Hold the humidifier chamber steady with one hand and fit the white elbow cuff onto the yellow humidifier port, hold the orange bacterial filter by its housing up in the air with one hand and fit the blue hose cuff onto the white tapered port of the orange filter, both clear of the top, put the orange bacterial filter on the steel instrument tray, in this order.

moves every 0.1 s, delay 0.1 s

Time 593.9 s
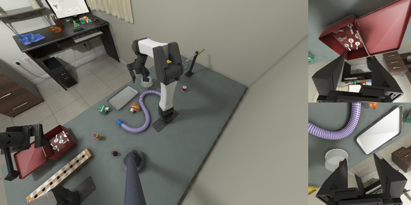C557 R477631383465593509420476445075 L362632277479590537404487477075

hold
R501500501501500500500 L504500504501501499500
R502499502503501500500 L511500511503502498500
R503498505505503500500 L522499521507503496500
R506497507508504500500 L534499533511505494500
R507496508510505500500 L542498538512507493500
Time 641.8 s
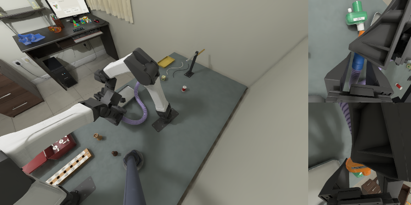C557 R433642328463577448463437432067 L443636329498590543550463579045

L499496504
L501489500
L502481496501499500500
L502471492
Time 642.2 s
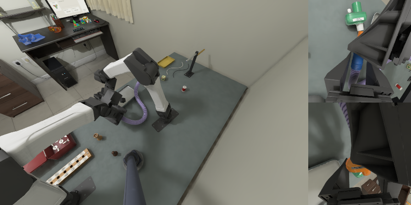C557 R433642328463577448463437432067 L443635329498590543550464579045

R503500497 L501464488
R503501503500503497500 L499466487
R504502511503507494500 L495472486
R504504523506512490500 L493474479501500500500
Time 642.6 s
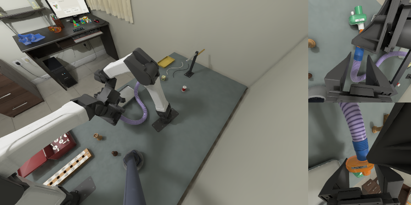C557 R433642329463578450461438432067 L443626325498591542550464579045

R504503535509517488500 L491473471500501500500
R504502543511520487500 L490474465
R505503546511521486500 L491477465500499500500
R507506543511521485500 L493482471
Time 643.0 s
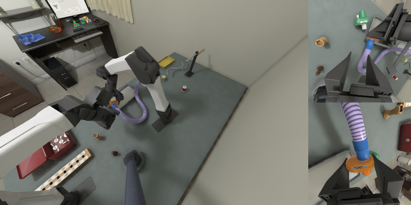C557 R436644341467589467439454436067 L440616316499590543550463578045

R508507541511520485500 L493487479
R509506539510520484500 L494492487
R508505541510521484500
R508506541511521485500
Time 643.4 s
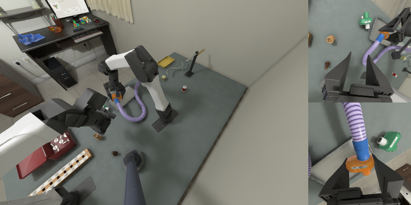C557 R439646356480597487417476449067 L439612310499590543549463579045

R508506538511519486500
R507506531508516488500
R505506522506512491500
R504511513503507494500
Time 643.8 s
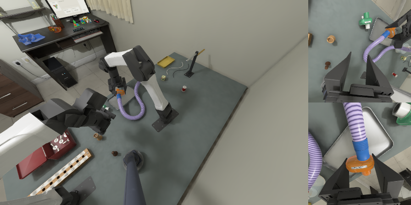C557 R442649368495600503405496468067 L439612310499590543549463579045

R503516506501504497500
R502517503
R503516502
R504514501
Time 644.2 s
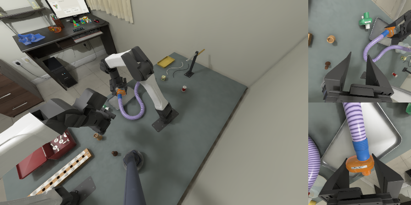C557 R442653371498600505404499471067 L439612310499590543549463579045

R504513501
R503511501
R503509501500501498510
R503506502
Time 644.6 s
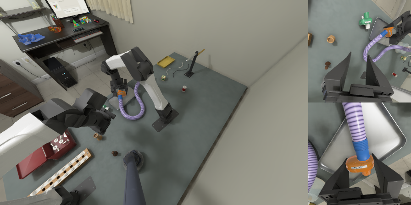C557 R443655371498600505404499471069 L439612310499590543549463579045

R503503502
hold
R502503501
hold
R502503502
R502501502
R499491503500501500500
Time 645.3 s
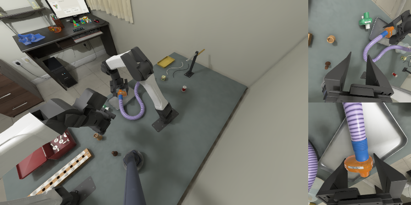C557 R443655371499600505404500471075 L439612310499590543549463579045

R496480504501501501500
R494469504
R496465501
R502471499
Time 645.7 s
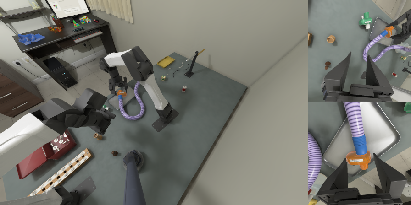C557 R442649371499600505404500472075 L439612310499590543549463579045

R509479496501501501500
R514480491501500501500
R520480487500500500500
R521483488
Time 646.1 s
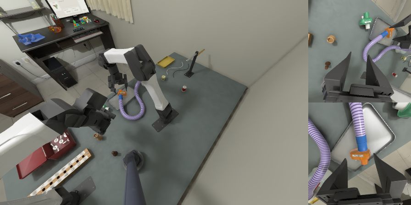C557 R445642369498600505404500472075 L439612310499590543549463579045

R517488490
R512493494
hold
hold
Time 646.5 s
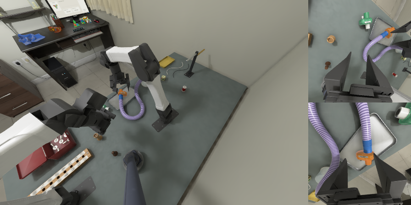C557 R450638366499600505404500472075 L439612310499590543549463579045

hold
hold
hold
hold
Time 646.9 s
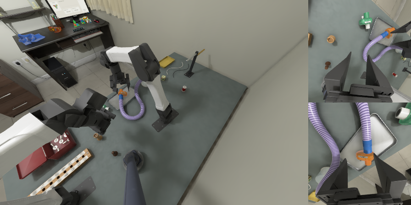C557 R450638366499600504404500472075 L439612310499590543549463579045

hold
hold
hold
hold
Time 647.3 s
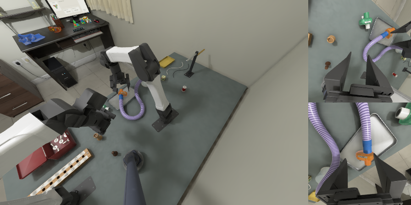C557 R450638366499600504404500472075 L439612310499590543549463579045

hold
hold
hold
hold
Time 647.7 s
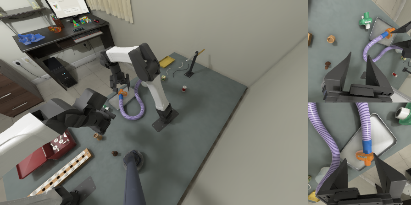C557 R450638366499600504404500472075 L439612310499590543549463579045

hold
hold
hold
hold
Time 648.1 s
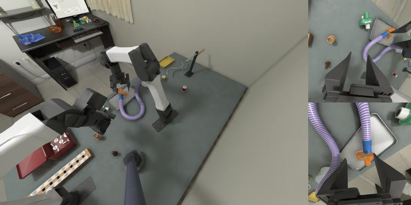C557 R450638366499600504404500472075 L439612310499590543549463579045

done
